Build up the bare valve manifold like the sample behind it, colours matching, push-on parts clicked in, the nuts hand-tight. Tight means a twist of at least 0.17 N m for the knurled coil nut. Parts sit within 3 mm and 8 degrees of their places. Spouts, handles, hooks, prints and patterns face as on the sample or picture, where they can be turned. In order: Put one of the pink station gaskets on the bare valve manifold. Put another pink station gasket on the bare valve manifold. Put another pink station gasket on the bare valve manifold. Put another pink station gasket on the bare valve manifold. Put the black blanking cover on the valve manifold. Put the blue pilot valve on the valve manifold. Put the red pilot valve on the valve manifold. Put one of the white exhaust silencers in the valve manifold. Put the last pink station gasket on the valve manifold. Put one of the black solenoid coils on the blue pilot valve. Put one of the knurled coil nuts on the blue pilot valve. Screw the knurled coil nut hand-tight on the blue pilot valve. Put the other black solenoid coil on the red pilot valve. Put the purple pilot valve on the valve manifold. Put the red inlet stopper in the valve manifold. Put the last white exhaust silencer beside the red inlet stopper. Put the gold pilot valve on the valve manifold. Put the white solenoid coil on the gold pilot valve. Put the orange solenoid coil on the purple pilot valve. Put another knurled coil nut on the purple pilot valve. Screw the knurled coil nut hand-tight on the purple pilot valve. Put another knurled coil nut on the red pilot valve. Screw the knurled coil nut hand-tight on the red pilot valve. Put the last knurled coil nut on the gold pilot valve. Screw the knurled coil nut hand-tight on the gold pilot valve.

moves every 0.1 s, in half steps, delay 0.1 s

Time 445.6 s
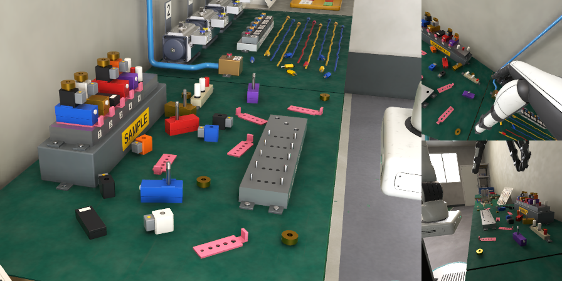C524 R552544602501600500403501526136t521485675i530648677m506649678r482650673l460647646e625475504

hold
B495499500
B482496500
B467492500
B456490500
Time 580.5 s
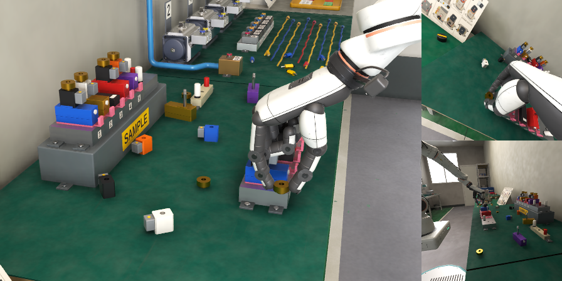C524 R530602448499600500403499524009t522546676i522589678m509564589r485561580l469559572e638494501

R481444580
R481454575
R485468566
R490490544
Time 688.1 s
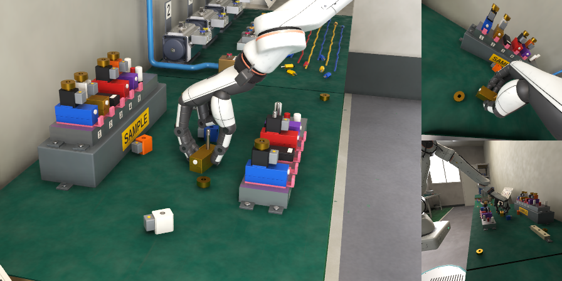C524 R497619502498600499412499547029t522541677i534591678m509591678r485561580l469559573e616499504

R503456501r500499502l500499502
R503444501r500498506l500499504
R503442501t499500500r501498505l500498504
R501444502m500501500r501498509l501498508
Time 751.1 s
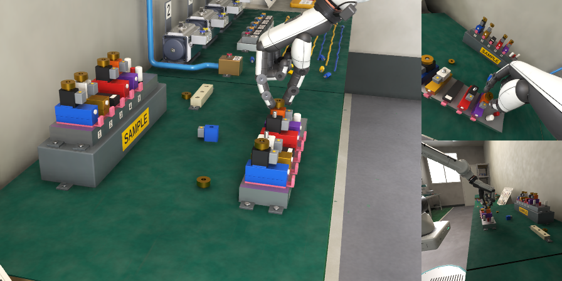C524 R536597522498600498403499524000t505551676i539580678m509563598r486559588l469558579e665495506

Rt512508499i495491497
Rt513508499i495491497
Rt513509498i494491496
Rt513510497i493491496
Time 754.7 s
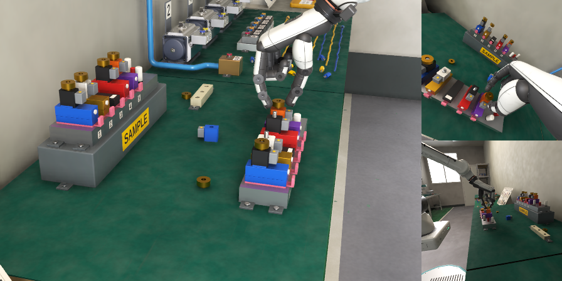C524 R536597522498600498403499524008t506546676i538586678m509563598r486559588l469558579e665495506

Rt507512499i495487497
Rt510513498i493486496
Rt512509499i495491497
Rt512508499i495492497
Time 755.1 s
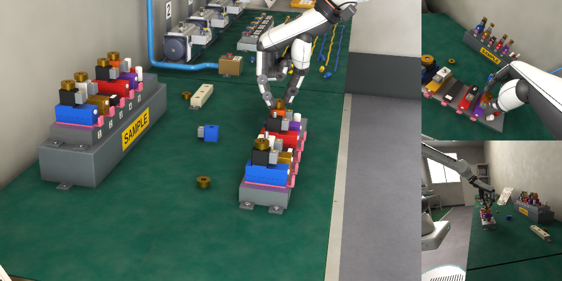C524 R536597522498600498403499524000t506552676i537579678m509563598r486559588l469558579e665495506

Rt512508498i494492496
Rt512509497i493491496
Rt512510496i493491495
Rt512511496i493490496
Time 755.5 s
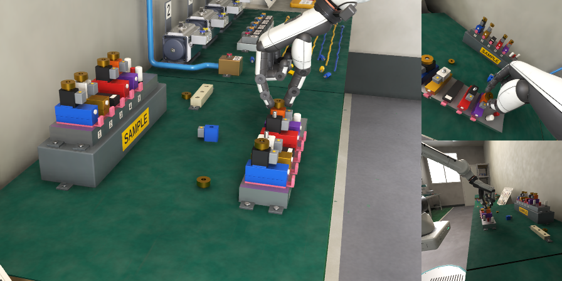C524 R536597522498600498403499524004t512548677i532583678m509563598r486559588l469558579e665495506

Rt512512496i494489496
Rt510513496i495488496
Rt509514496
Rt502498500i498501500
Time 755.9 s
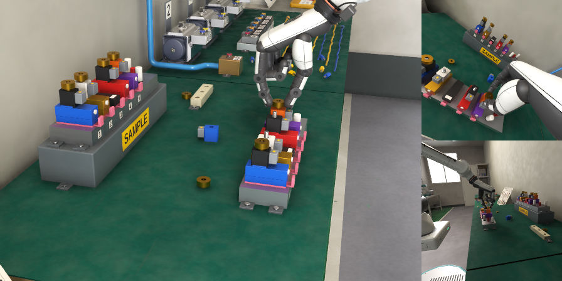C524 R536597522498600498403499524008t521546677i523586678m509563598r486559588l469558579e665495506

Rt500495500i499504500
Ri500505500
Rt494497499i505503499
Rt487502500i512499500
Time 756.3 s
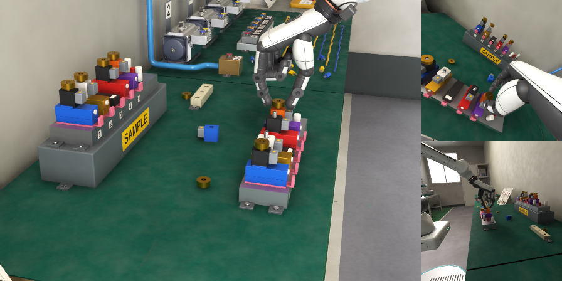C524 R536597522498600498403499524014t522541677i522590678m509563598r486559588l469558579e665495506

Rt483507500i516494500
Rt486509500i514492500
Rt495510499i505491499
Rt504511499i497489498
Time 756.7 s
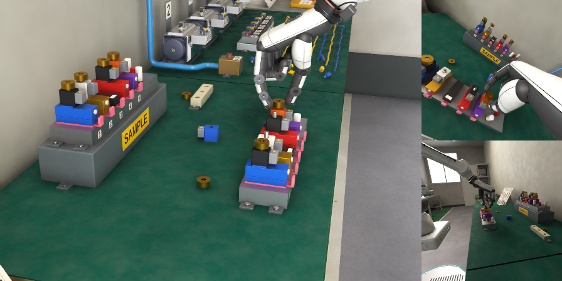C524 R536597522498600498403499524005t504548677i540584678m509563598r486559588l469558579e665495506

Rt510513498i493486496
Rt512508499i495490497
Ri495491497
Rt512507499i495492497
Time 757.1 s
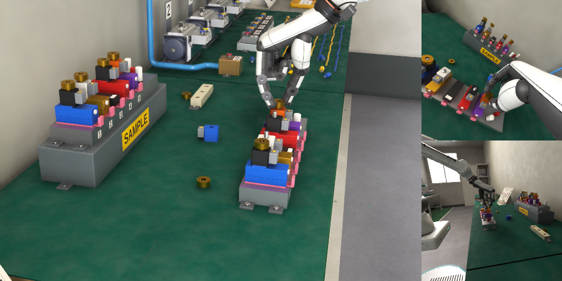C524 R536597522498600498403499524000t507552676i537580678m509563598r486559588l469558579e665495506

Rt512508498i493492496
Rt513509497i493491496
Rt514510497i493490496
Rt514511496i494489496
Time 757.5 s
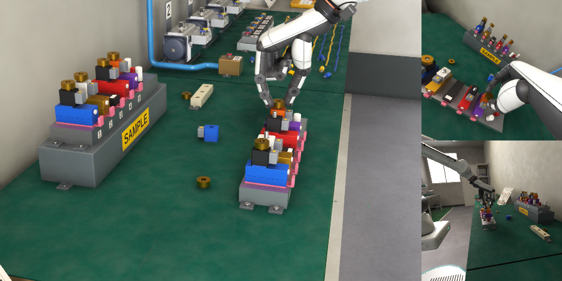C524 R536597522498600498403499524005t511548677i531584678m509563598r486559588l469558579e665495506

Rt513513496i494488496
Rt512514496
Rt505500499i496500499
Rt501497499i499503499
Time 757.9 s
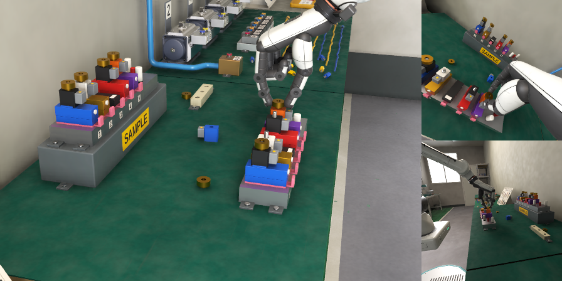C524 R536597522498600498403499524009t521545677i523587679m509563598r486559588l469558579e665495506

Rt500496499i500504499
Rt496497500i503503500
Rt490500500i510500500
Rt484505500i515496500
